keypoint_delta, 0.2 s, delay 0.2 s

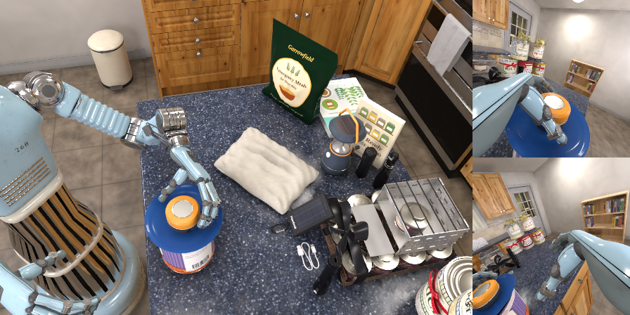R -311 737 265, 60 57 56, 68 0 -73, 108, tips 16 23 126, 25 155 127, 7 155 127, -11 156 122, -28 155 104. L -124 823 475, -44 59 -68, -81 5 58, 108, tips 16 -23 126, 25 -155 127, 6 -155 127, -12 -156 122, -27 -155 104. Camera 1050, 1 79 61, 100 -1 0

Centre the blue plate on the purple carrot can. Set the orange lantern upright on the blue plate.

R500500500l500501500 L528456534503500493507499498t500500499i500500500m500500500r500500500l499499500
